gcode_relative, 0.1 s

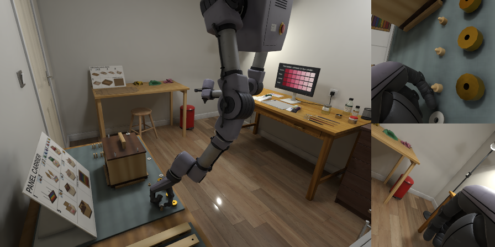R 463 -328 231, 17 -27 -95, 57 -76 32, 12, tips 15 34 124, 22 60 125, 5 61 126, -11 40 66, -27 38 60. L 96 457 14, -27 30 -92, -91 -40 14, 13, tips 16 -27 108, 23 -66 110, 5 -44 74, -11 -40 66, -27 -37 60. Base. Camera -397 884 669, 60 -70 -39, -75 -66 2

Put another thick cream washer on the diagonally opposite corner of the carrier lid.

T1 G91 G1 X0.0 Y0.0 Z0.0 A0.0 B0.0 C0.0 S12.1
T2 G91 G1 X0.0 Y0.0 Z0.0 A0.0 B0.0 C0.0 S13.4
